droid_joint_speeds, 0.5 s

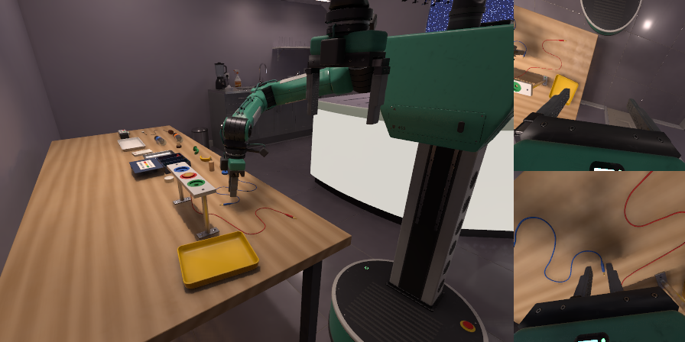R joints 59 65 -72 105 67 -80 -114, 556 -403 48, 11 -6 -99, 43 90 -1, 27. L joints 107 16 -88 87 -74 97 -108, 578 -8 353, 0 0 -100, 0 100 0, 110. Torso joints 642. Camera 981 258 432, -58 -72 -37, -77 63 -3

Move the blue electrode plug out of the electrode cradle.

[-0.08, -0.07, -0.03, -0.12, -0.06, 0.11, -0.02, 0.80, 0.00, 0.00, 0.00, 0.00, 0.00, 0.00, 0.00, 0.00, 0.000]
